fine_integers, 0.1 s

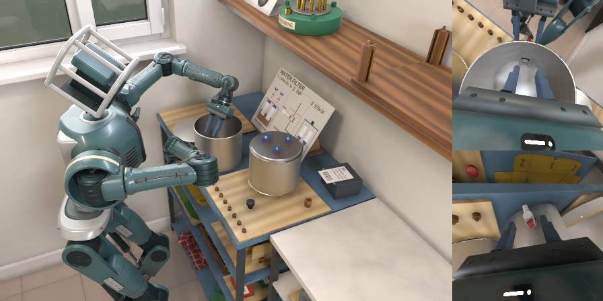R 339 180 69, 38 53 -76, -69 71 15, 50. L 404 259 158, -39 -37 -84, -70 71 1, 33. Base. Camera 340 -1174 1108, 7 81 -59, 100 -9 0
33948,17980,6936,-8736,23477,5133,5037,40443,25935,15787,9873,-24005,2772,3269,0,0,0

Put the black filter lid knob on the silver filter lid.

34313,15239,9537,-8721,23493,5130,6220,40547,25925,18586,9857,-23975,2745,4869,14,-3,-1
